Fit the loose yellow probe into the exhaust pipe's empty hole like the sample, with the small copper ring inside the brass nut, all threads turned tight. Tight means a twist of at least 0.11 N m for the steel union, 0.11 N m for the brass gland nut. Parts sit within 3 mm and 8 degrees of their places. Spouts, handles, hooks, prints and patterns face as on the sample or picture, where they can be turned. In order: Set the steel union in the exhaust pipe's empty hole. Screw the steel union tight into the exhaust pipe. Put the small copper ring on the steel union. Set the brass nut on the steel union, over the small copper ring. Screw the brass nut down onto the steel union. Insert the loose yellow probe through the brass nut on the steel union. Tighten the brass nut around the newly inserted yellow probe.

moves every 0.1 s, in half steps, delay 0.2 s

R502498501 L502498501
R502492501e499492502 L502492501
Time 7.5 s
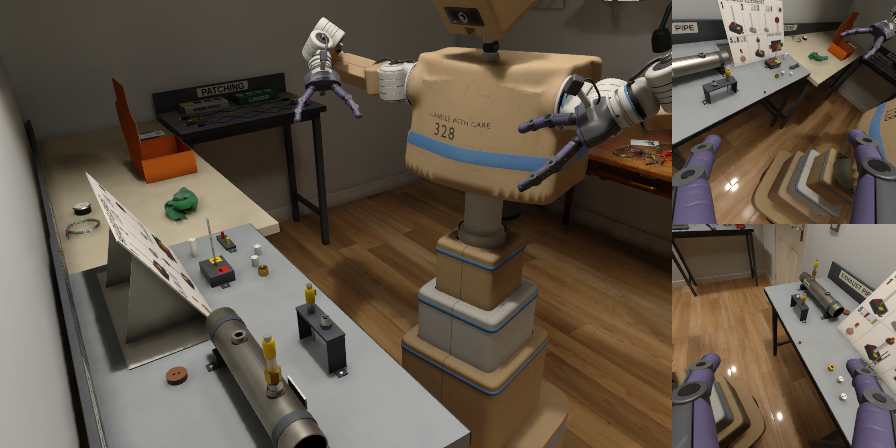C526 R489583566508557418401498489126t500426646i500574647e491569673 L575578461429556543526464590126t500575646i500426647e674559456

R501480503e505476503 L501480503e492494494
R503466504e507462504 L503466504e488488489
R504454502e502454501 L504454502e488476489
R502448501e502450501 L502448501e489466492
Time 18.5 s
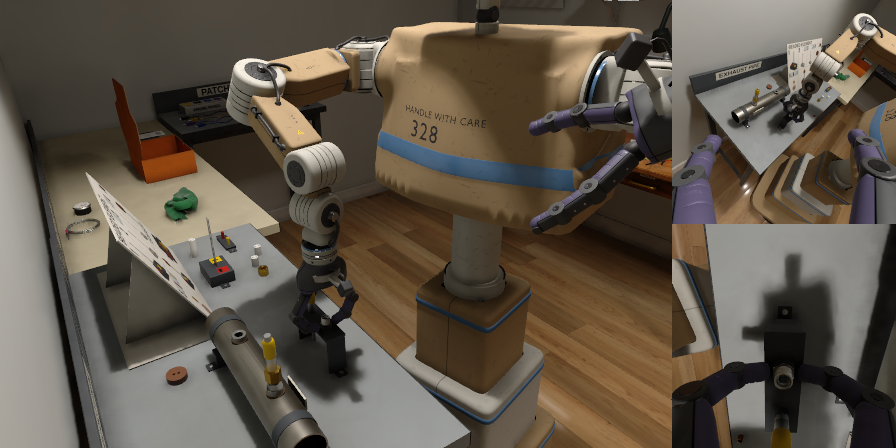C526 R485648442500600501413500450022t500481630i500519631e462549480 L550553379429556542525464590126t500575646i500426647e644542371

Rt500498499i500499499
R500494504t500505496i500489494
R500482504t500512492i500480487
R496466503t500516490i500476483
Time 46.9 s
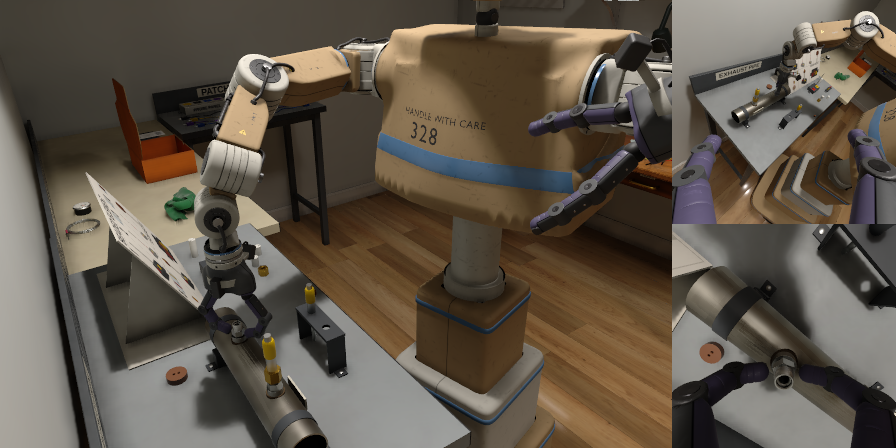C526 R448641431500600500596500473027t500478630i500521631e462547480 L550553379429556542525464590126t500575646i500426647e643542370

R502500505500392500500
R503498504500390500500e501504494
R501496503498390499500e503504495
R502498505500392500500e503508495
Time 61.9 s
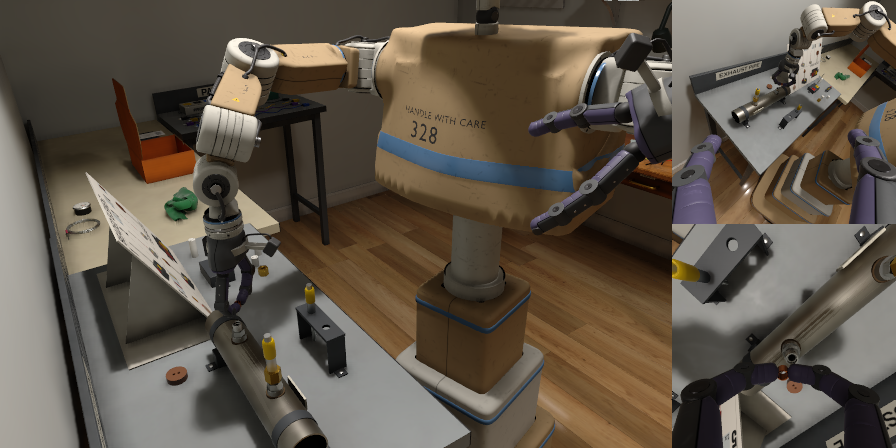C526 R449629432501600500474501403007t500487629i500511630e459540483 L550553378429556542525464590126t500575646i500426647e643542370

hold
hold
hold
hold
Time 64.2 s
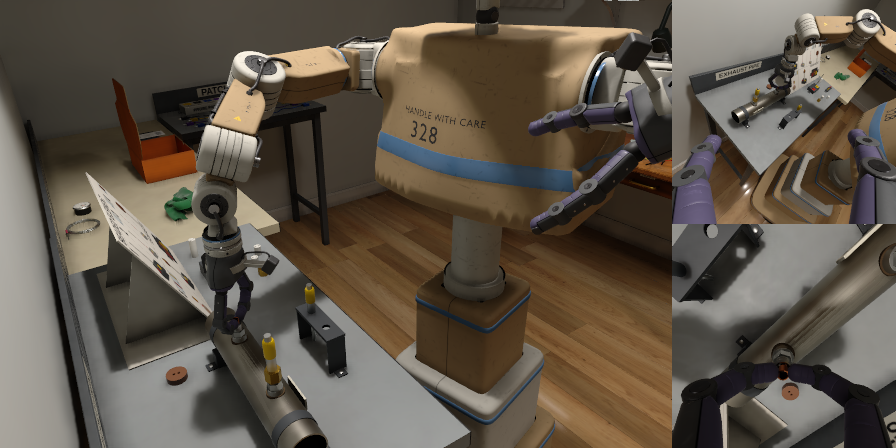C526 R449636430500600500474500403007t500487630i500511631e461546480 L550553379429556542525464590126t500575646i500426647e643542370

R502496505t500494500
R502490505t500497500i500505500
R500484504i500501500
R500480504
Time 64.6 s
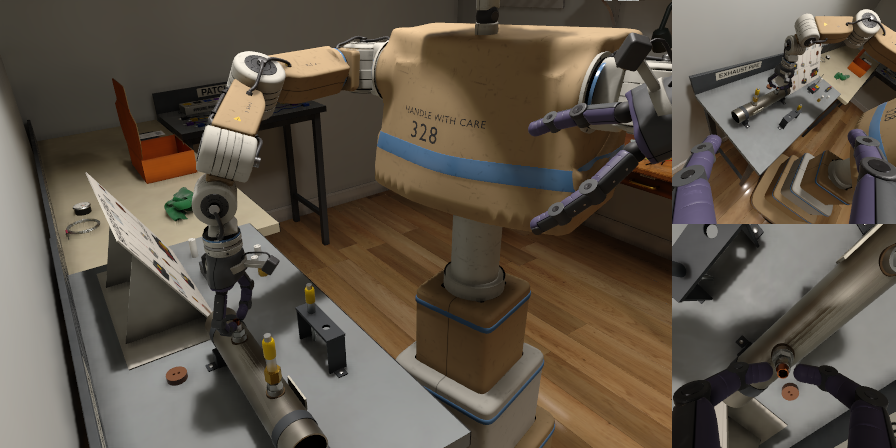C526 R449636430500600500474500403021t500481631i500518631e461546480 L550553379429556542525464590126t500575646i500426647e643542370

R502480505
hold
hold
hold
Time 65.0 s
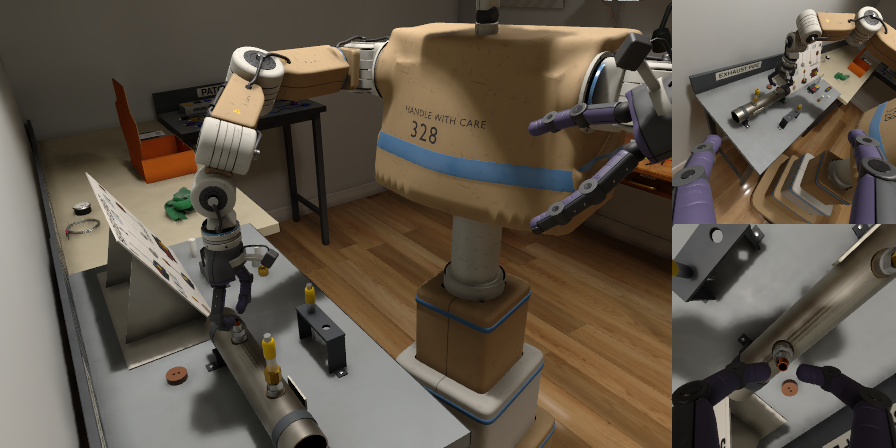C526 R449632430500600500474500403022t500480630i500519631e461544481 L550553379429556543525464590126t500575646i500426647e643542370

R500486516500494500500t500497500i500504500
R500474530500484500500e484468521
R499470556500468500500e462462548
R497472585500454500500e449460572
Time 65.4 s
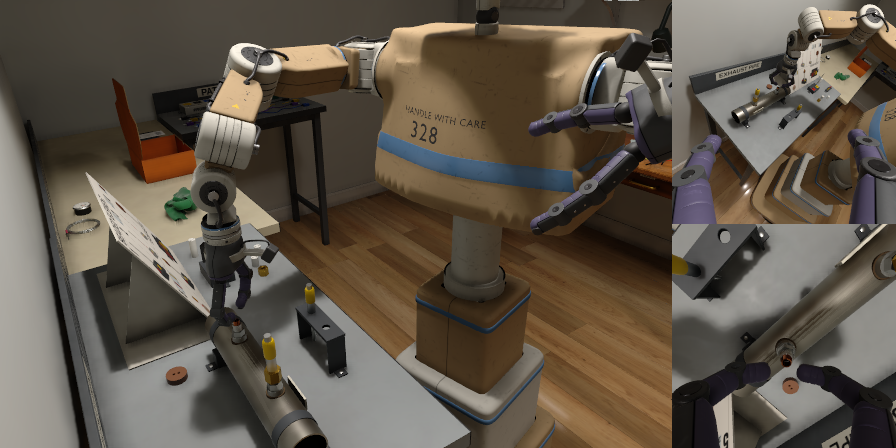C526 R449630432500600500477500403025t500479630i500520631e460542482 L550553378429556543525464590126t500575646i500426647e643542370

R497480601501442498500
R498486608501432498500
R498492608501428498500
R497498610501426498500
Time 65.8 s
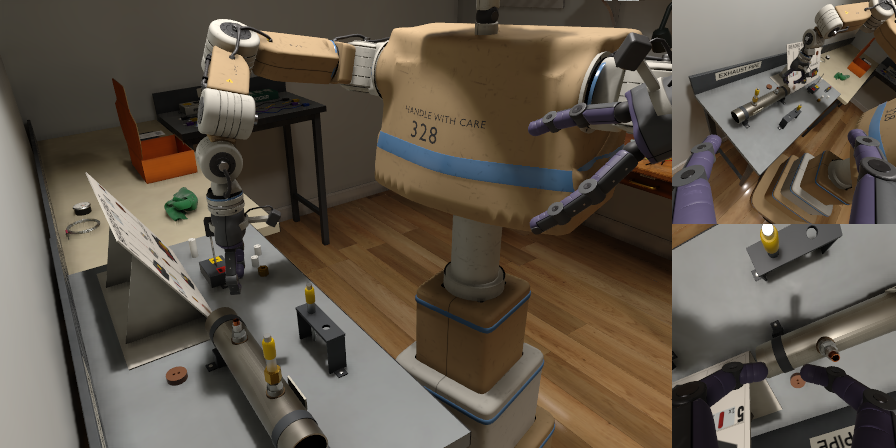C526 R448626449500600500513500401029t500477630i500523631e450533497 L550553379429556543525464590126t500575646i500426647e643542370

R497504610503428499500
R498506608503428499500
R497510606503428499500e482512588
R498516608500426500500
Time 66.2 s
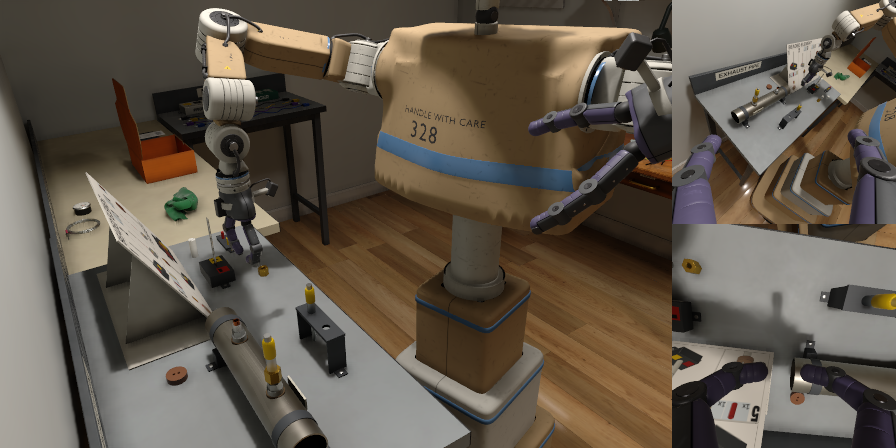C526 R447626472500600499562500422029t500477630i500523631e442530518 L550553379429556543525464590126t500575646i500426647e644542370

R497522606500426500500
R498524604503428499500e498538595
R497530601502428501500e507542592
R497538597500428500500e515548590
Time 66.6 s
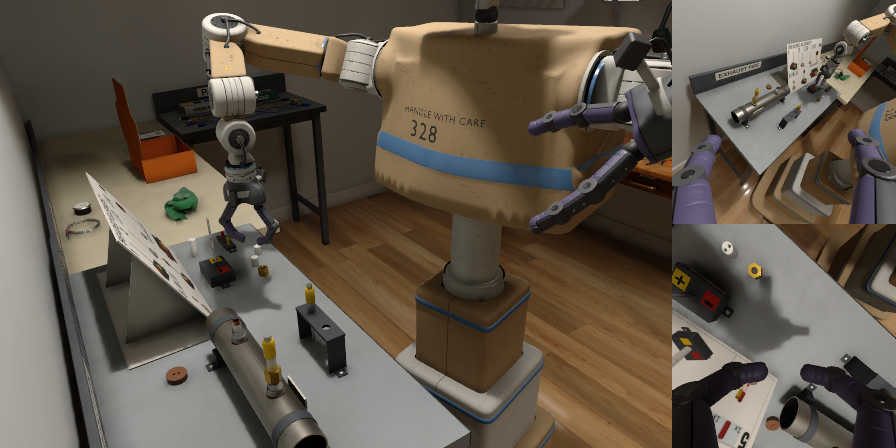C526 R447630494500600499594500466029t500477630i500523631e440533539 L550553379429556543525464590126t500575646i500426647e644542371

R499550590500426500500e519552581
R499558581502428501500e520556572
R498564563502438501500e519550549 Le498498499
R498566545502448501500e512538527
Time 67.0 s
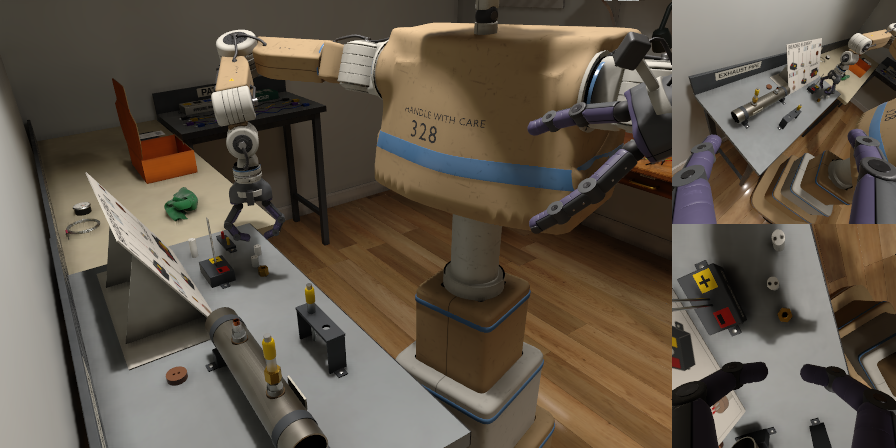C526 R446640514501600499598500519029t500477630i500523631e443544560 L549553379429556543525464590126t500575646i500426647e643542370

R499556527499460502500
R501536510499476502500
R503518504
hold
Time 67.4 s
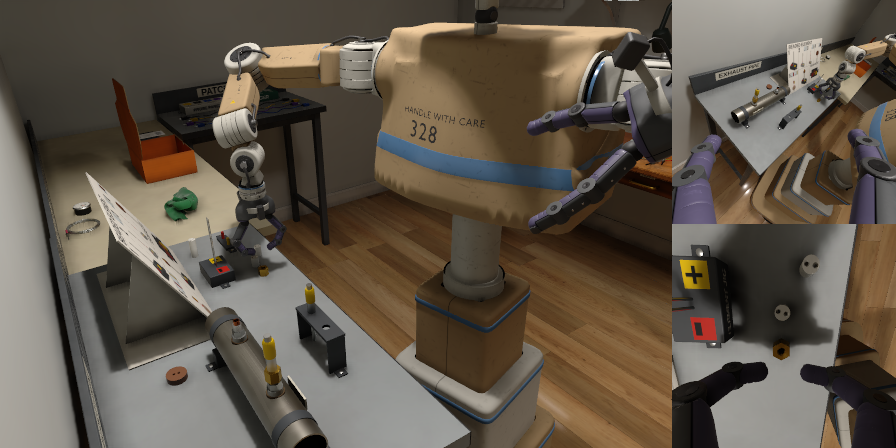C526 R446653523500600500586500551029t500477630i500523631e446553567 L549553379429556542525464590126t500575646i500426647e643542370

hold
hold
R502498501500498500500
R502500501
R500510500500500500500
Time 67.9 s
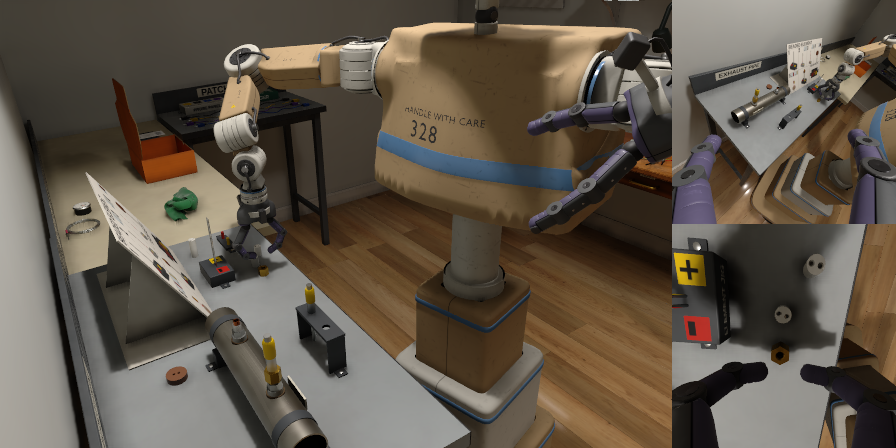C526 R446655523500600500585500553029t500477630i500523631e445553567 L549553379429556542525464590126t500575646i500426647e643542370

R497524496500502500500
R499540497
R500548500
R501540503
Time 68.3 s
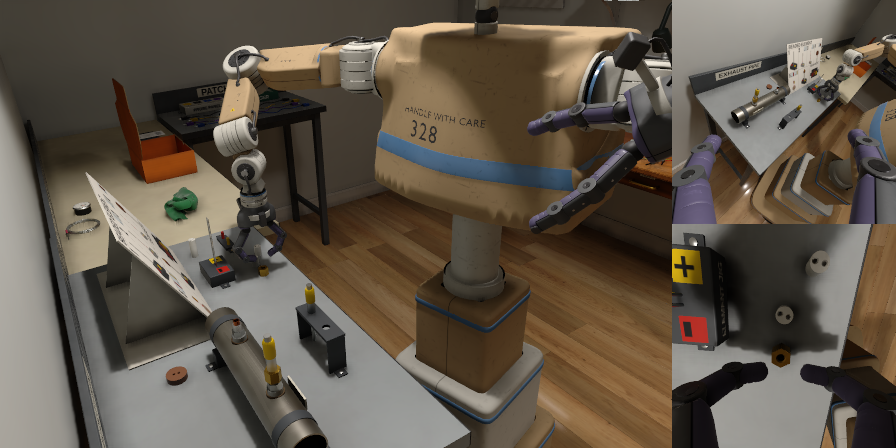C526 R445657522500600500585500553029t500477630i500523631e445554565 L549553379429556542525464590126t500575646i500426647e643542370

R502524501
R502510501
hold
hold
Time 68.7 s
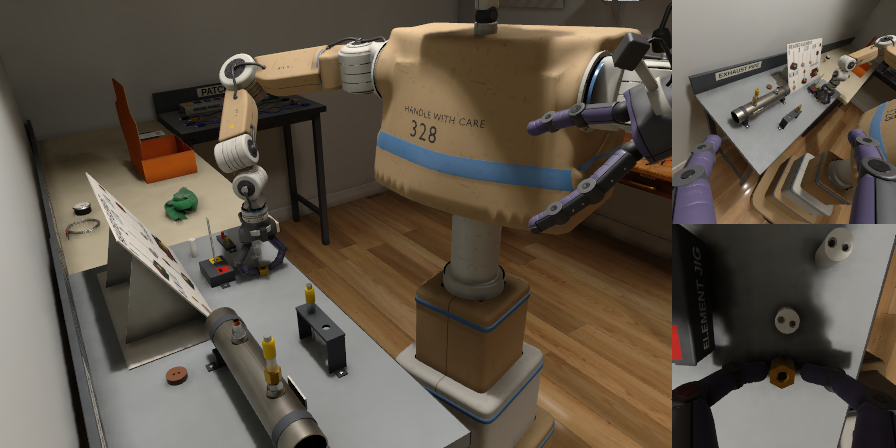C526 R445666522500600500585499553029t500477630i500523631e443558561 L549553379429556542525464590126t500575646i500426647e643542370

hold
hold
R501498498
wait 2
R502496501
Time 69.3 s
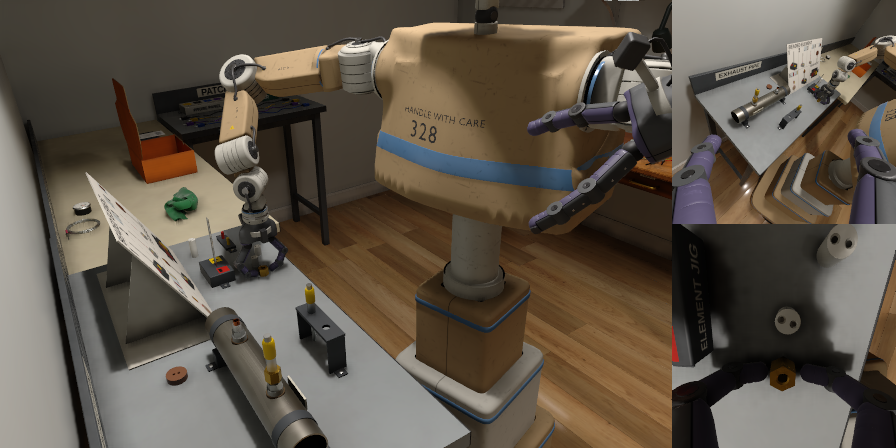C526 R445667522500600500585500553029t500477630i500523631e443558561 L549553379429556542525464590126t500575646i500426647e643542370

hold
hold
Rt500507500i500495500
hold
Ri500495500
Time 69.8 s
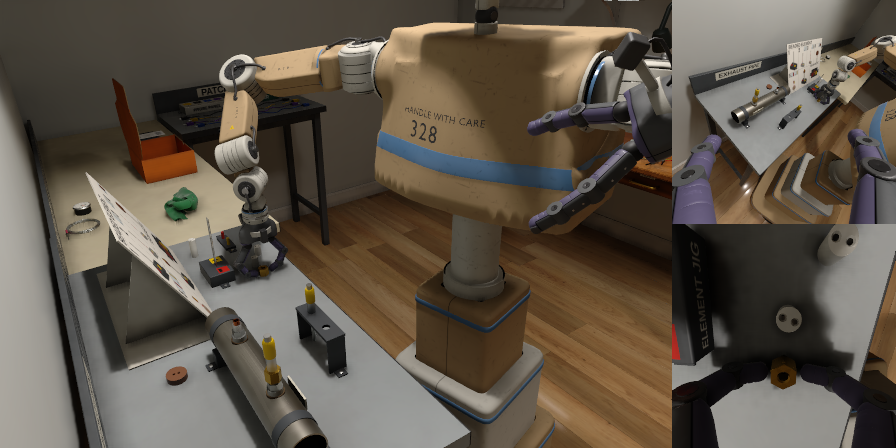C526 R445666522500600500585500553029t500477630i500523631e443558561 L549553379429556542525464590126t500575646i500426647e643542370

R502498501500502500500t500503500i500495500
Rt500501498i500494497
R502496501t500508494i500484490
R502482501500498500500t500514490i500475483
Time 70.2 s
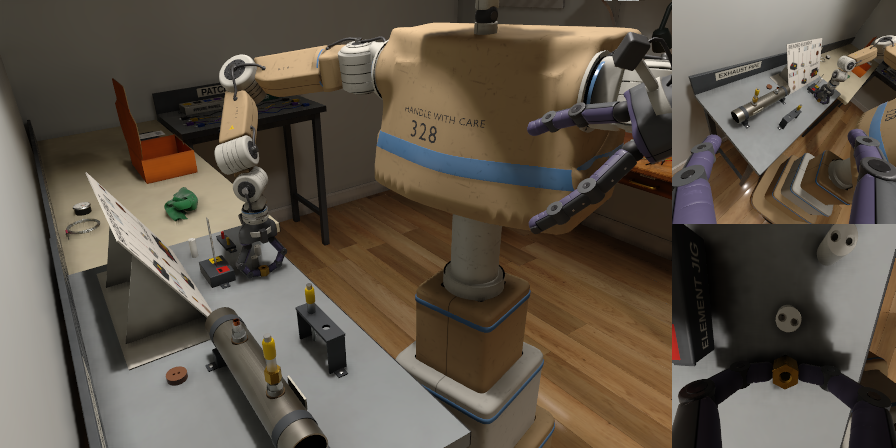C526 R445666522500600500585500552019t500483631i500519631e443558561 L549553379429556542525464590126t500575646i500426647e643542370

R501464498500496500500i500477485
R501442485500488500500t500515491i500477486
R503428470500476500500t500514492i500478487
R504426447500462500500t500513493i500479488
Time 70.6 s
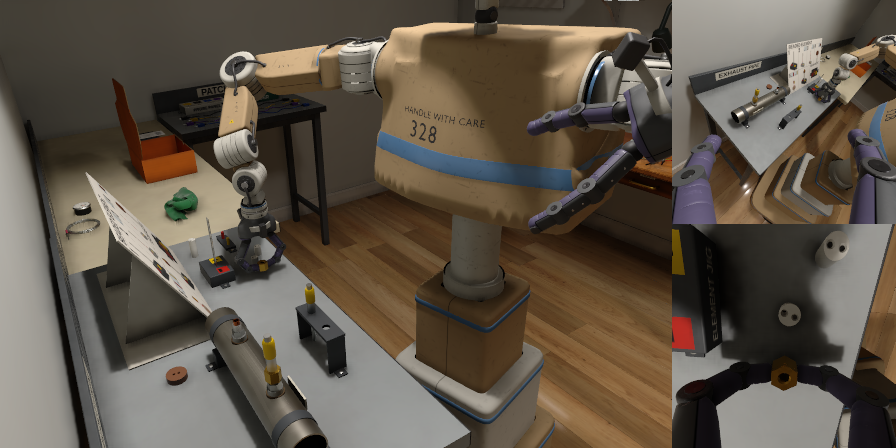C526 R445661521500600500584500554016t500484629i500517629e443557562 L549553379429556542525464590126t500575646i500426647e643542370

R504432427500450500500t500512493i500480489
R503440415500440500500t500511493i500481489
R505448412500434500500t500511494i500482490
R504454404500432500500t500510494
